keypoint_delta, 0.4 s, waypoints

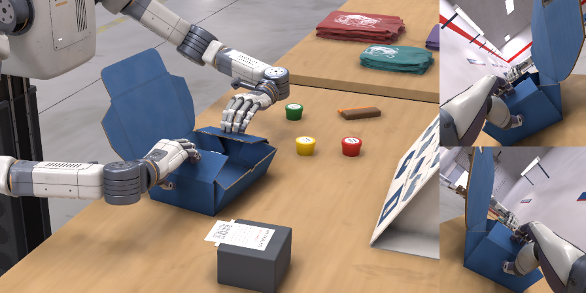R -93 686 1408, 35 72 60, 36 -70 62, 52, tips 15 14 124, 21 80 125, 4 82 125, -12 80 121, -28 82 109. L 28 686 1613, -35 72 -60, 36 69 62, 53, tips 15 -13 124, 21 -80 125, 4 -84 126, -13 -80 121, -27 -82 109. Base. Camera 1571, 0 41 91, 100 0 0

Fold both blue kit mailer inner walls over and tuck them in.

R503504506497498496492520484t500500500i501500499m500497501r500500500l500500500 L497504494499493499511522518t501491499i500505500m500505499r500504500l500505500 B500500500
